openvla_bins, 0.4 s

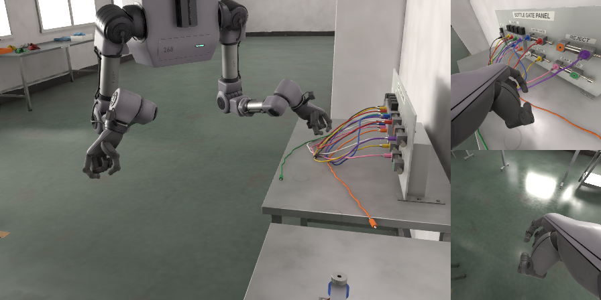R -341 79 1224, 26 95 -16, -92 29 25, 12, tips 15 28 108, 23 65 109, 5 43 74, -11 40 66, -27 38 60. L 367 -58 1594, 38 93 2, -62 27 -73, 11, tips 15 -28 108, 22 -64 110, 5 -43 74, -11 -40 66, -27 -37 60. Base. Camera 710, -4 -94 -35

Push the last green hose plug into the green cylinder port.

128 128 128 128 128 128 31 128 128 128 128 128 128 128 128 128 128 128 128 128 128 128 70 154 162 141 205 164 30 128 128 128 128 128 128 128 128 128 128 128 128 128 128 128 128 128 128
